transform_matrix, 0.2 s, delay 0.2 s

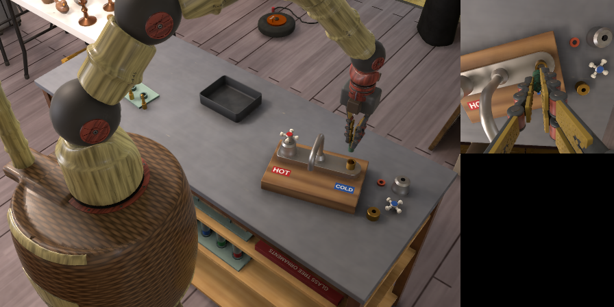R 616 -341 176, 1 -1 -100, -2 -100 1, 9. Base. Camera -399 -636 1178, 57 40 -72, 54 -84 -4
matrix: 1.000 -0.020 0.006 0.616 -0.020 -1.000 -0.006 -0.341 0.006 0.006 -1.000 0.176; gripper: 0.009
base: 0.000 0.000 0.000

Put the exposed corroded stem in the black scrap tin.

matrix: 0.927 0.376 0.001 0.637 0.376 -0.927 -0.005 -0.246 -0.001 0.005 -1.000 0.231; gripper: 0.000
